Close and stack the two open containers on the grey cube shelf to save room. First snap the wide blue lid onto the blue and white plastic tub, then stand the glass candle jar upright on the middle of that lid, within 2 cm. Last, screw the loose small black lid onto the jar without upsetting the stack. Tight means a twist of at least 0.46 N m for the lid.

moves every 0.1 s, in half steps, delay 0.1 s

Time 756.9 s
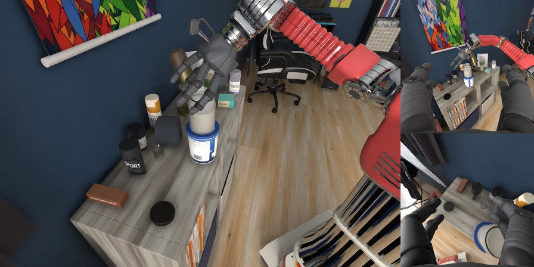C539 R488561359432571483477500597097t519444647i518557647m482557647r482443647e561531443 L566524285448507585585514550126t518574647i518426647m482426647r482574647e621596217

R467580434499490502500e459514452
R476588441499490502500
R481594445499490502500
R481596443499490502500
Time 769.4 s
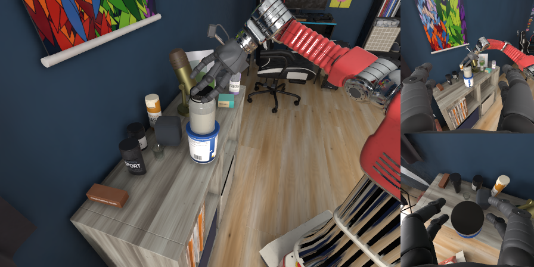C539 R498567383429570496494500600080t518452647i518548647m482547647r482453646e570546459 L566524285448507585585514550126t518574647i518426647m482426647r482574647e621596217

hold
R510492501503498497500
R523484501505496491500
R529478501512486483500
R523480501524474472500
R509486503533460465500e487464475
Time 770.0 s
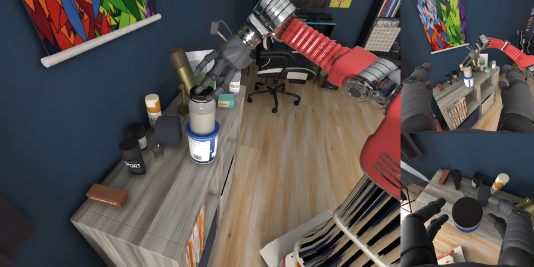C539 R502565383433574496489496599080t518452647i518548647m482547647r482453646e571543459 L566524285448507585585514550126t518574647i518426647m482426647r482574647e621596217

R497490501537450458500e480460466
R492494499534440455500
R488494498531434453500
R487496500528426455500
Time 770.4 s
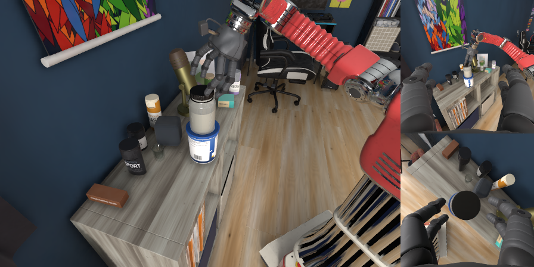C539 R503564383458591498454481587080t518452647i518548647m482547647r482453646e567535452 L566524285448507585585514550126t518574647i518426647m482426647r482574647e621596217

R487500500523424457500
R489502501515422461500e464488450
R492506499509426467500e466498457
R496510501506428477500e474504470
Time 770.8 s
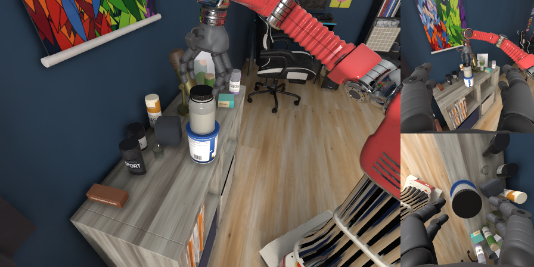C539 R501565383492600499409494542080t518452647i518548647m482547647r482453646e559530439 L566524285448507585585514550126t518574647i518426647m482426647r482574647e621596217

R499510502503432491500e485504487
R501508503503440499500e494510500
R501508503502450501500
R502506501500464500500
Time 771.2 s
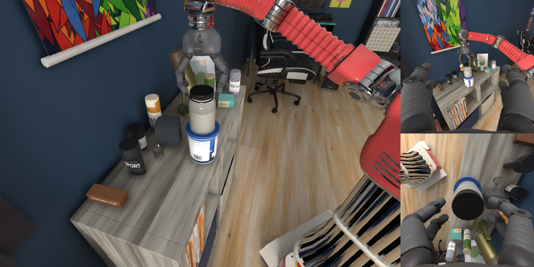C539 R500567383500600500400500503080t518452647i518548647m482547647r482453646e557530438 L566524285448507585585514550126t518574647i518426647m482426647r482574647e621595217

R502502501500482500500
hold
R502496501
hold
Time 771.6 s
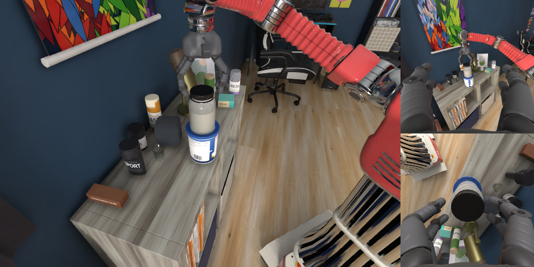C539 R500568383500600500401500485080t518452647i518548647m482547647r482453646e557531438 L566524285448507585585514550126t518574647i518426647m482426647r482574647e621596217

Rt500504500i500497500m500496500r500504500
Rt500506500i500495500m500495500r500505500
Rm500495500r500505500
Rt500504500i500495500m500495500r500505500
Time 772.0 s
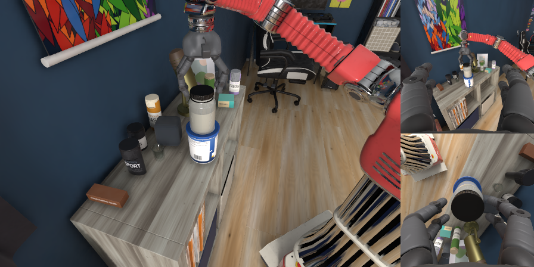C539 R500568383500600500401500486073t518456647i518545647m482544646r482456646e557531438 L566524285448507585585514550126t518574647i518426647m482426647r482574647e621596217

Rt500504500i500495500m500495500r500505500
Rt500505500i500495500m500495500r500505500
Rt500505500i500495500m500495500r500505500
Rt500505500i500495500m500495500r500505500
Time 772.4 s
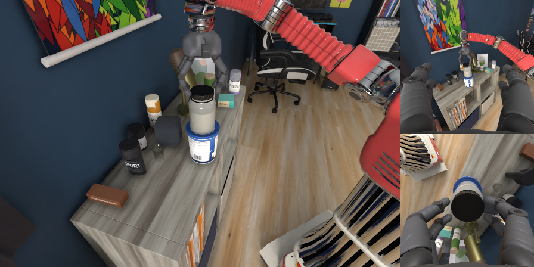C539 R500568383500600500401500486062t518461647i518540647m482539647r482461646e557531438 L566524285448507585585514550126t518574647i518426647m482426647r482574647e621596217

Rt500505500i500495500m500495500r500505500
Rt500505500i500495500m500495500r500505500
Rt500501500i500499500m500501500r500505500
Rt500502500i500496500m500496500r500503500
Rt500508498i500487498m500487498r500511498
Rt500514497i500479495m500478495r500519496
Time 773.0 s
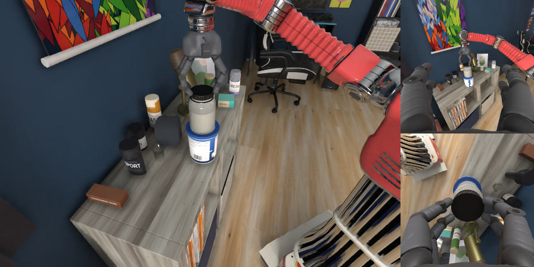C539 R500568383500600500401500486055t518466647i518536647m482536647r482466647e557531438 L566524285448507585585514550126t518574647i518426647m482426647r482574647e621596217

Rt500515497i500478495m500478495r500521495
Rt500508498i500488497m500487497r500512497
Rt500507499i500487498m500487498r500515497
Rt500508498i500485497m500485497r500516496
Rt500509498i500484496m500484496r500517496
R502508501500512500500t500510498i500482496m500482496r500518496
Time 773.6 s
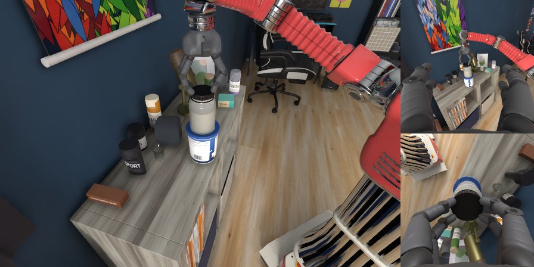C539 R500567383500600500401500486043t519472645i518531646m482531646r482469646e557531438 L566524285448507585585514550126t518574647i518426647m482426647r482574647e621596217

R501514503500534500500i500481495m500481495r500520495
R501518503500564500500t500512497i500479494m500480495r500521494
R499522504500592500500i500478494m500478494r500522494
R497526503500610500500t500513496i500477493m500477493r500524493e503504505
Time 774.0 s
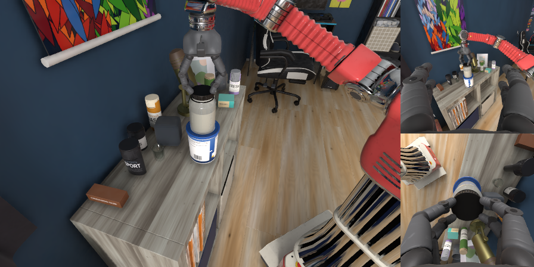C539 R500567383499600500400499509043t519472646i518531646m482531646r482469646e557530438 L566524285448507585585514550126t518574647i518426647m482426647r482574647e621596217

R497528503501618498500t500514496i500475493m500475493r500525493e501506504
R496530505501622498500t500515496i500474492m500474492r500526492e503502505
R496530505500622500500e504498506
R496532505500622500500e504500506
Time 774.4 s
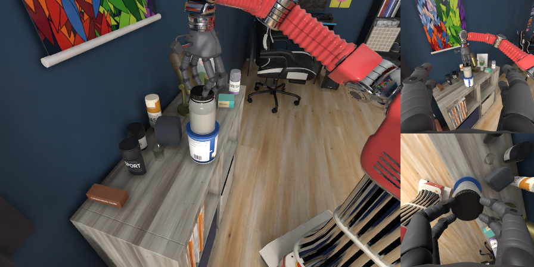C539 R500567383500600500436500577043t519473645i518531646m482531646r482469646e558528438 L566524285448507585585514550126t518574647i518426647m482426647r482574647e621596217

R496532507501622498500e505498504
R496532507501624498500e503498503
R496534507501620498500
R496534507501622498500
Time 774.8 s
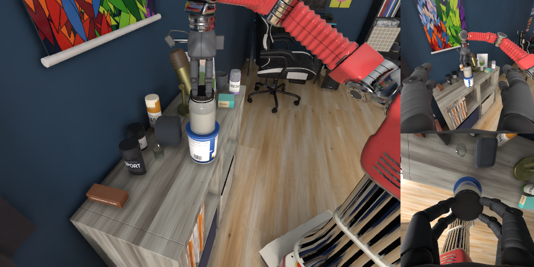C539 R500568383499600500526501597043t519472646i518531646m482531645r482469646e560525437 L566524285448507585585514550126t518574647i518426647m482426647r482574647e621596217

R496534507501620496500
R496536507501620496500
R495536509501620498500e505498504
R495538509501622498500e505500504
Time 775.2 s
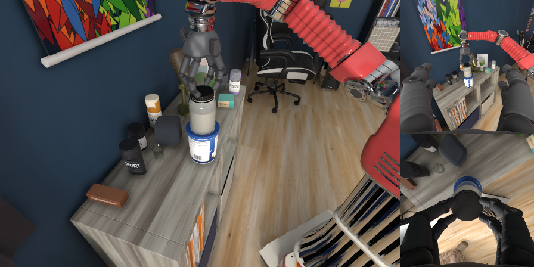C539 R500568383499600500583501555043t519472646i518531646m482530645r482469646e562522436 L567524285448507585585514550126t518574647i518426647m482426647r482574647e621596217

R495538509499622497500e506496502
R497538509499614497500e506494502
R497538509501600498500e506494502
R497538509501574496500e501500503
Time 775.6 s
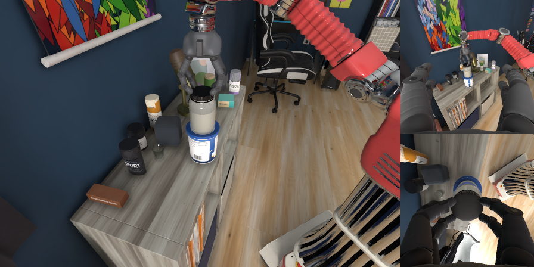C539 R500568383499600499597501477043t519472646i518531646m482530645r482469646e564519435 L567524285448507585585514550126t518574647i518426647m482426647r482574647e621596217

R497538509501536496500e499506504
hold
R497538509
hold
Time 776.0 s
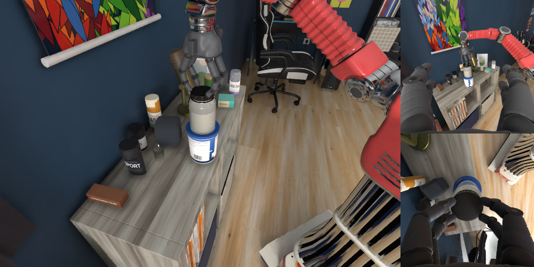C539 R500568383499600500585501447043t519472646i518531646m482530645r482469646e565517434 L567524285448507585585514550126t518574647i518426647m482426647r482574647e620596217

R497542509501506498500
R495548509501516498500
R495554509501524496500
R494558511501528496500
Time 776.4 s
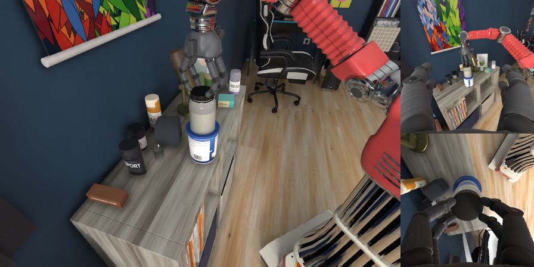C539 R500568383498600499581501442043t519472645i518531645m482530645r482469646e565517434 L567523285448507585585514550126t518574647i518426647m482426647r482574647e620596217

R494560511499532496500
R494560511499536496500
R494560511502540494500
R494560511502542494500
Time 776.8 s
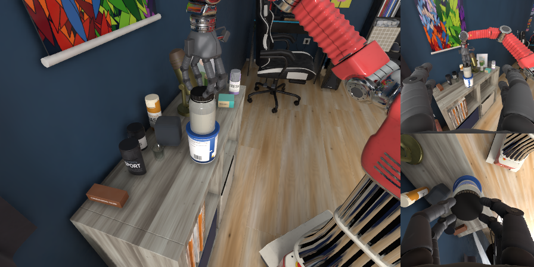C539 R500568383498600499567501426043t519472645i518531645m482530645r482469646e565516434 L567524285448507585585515550126t518574647i518426647m482426647r482574647e621596217

R494560511499542496500
R496560511499540496500
R494560511500540494500e493514508
R495560509500542494500e491514508
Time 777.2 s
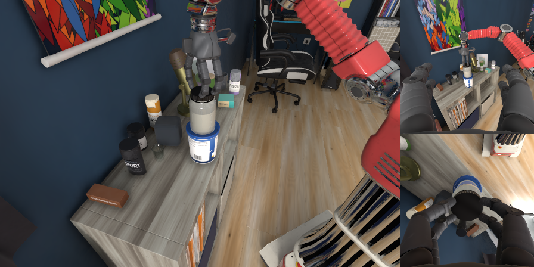C539 R500568383498600500544501410043t519472645i518531645m482530645r482469646e567513432 L567524285448507585585515550126t518574647i518426647m482426647r482574647e620596217

R494560511499538496500
R497560509499530496500
R493504502500498500500
hold
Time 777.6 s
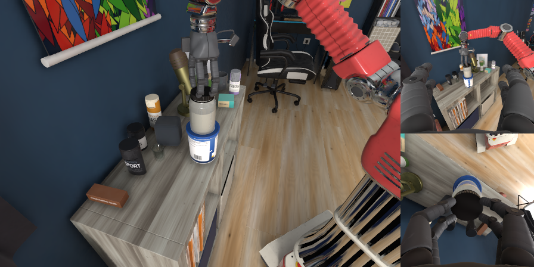C539 R500568383498600500525501403043t519472645i518531645m482530645r482469646e567512432 L567524285448507585585515550126t518574647i518426647m482426647r482574647e621596217

hold
hold
hold
hold
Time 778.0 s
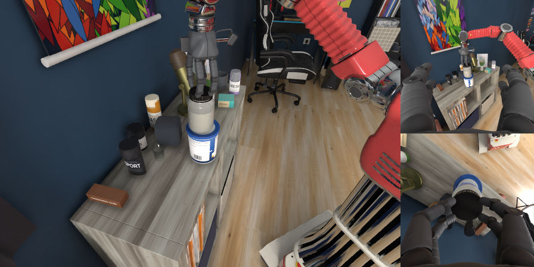C539 R499568383497600500531501405043t520472646i518531646m482530646r482469646e567512431 L566523285448507585585514550126t518574647i518426647m482426647r482574647e620595217

hold
R502504501t499513496i500478494m500479494r500524493
Rt499500500i500494499m500495499r500508499
R502502501t499484501i500513501m500513501r500488501
Rt499478501i500519501m500520501r500481500
Rt499476501i500523501m500523501r500479500
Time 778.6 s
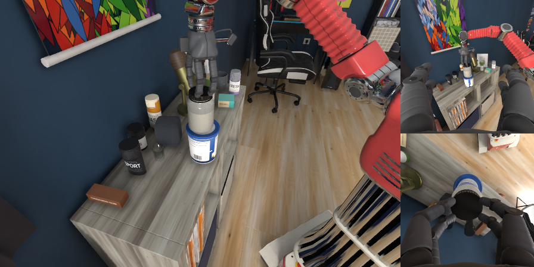C539 R499568383498600500531501405052t519465646i518534646m482533646r482466647e567512431 L566524285448507585585514550126t518574647i518426647m482426647r482574647e620595217

Rt500488500i500513500m500513500
Rt500497499i500504499r500495499
R502496501t500501500r500501500
R502486501t500502500r500502500
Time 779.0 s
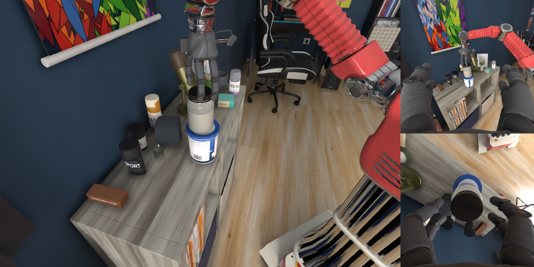C539 R499568383498600500531501405087t518448647i518551647m482550647r482448647e567512432 L566524285448507585585514550126t518574647i518426647m482426647r482574647e620595217

R504472501500498500500m500499500
R518458502504486508500
R534454501509474518500
R552464503512462527500e548492546
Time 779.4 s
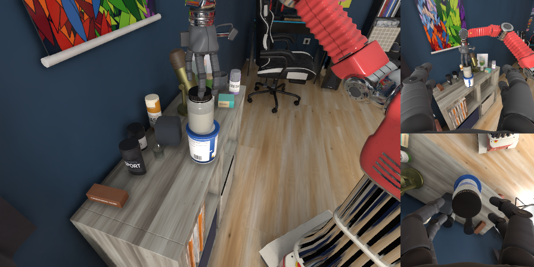C539 R500564384496600500534502406084t518450647i518550646m482550647r482450647e569511432 L566524285448507585585514550126t518574647i518426647m482426647r482574647e620595217

R560480503514456532500
R561490506516452533500
R561490506516452533500
R564490505516450533500
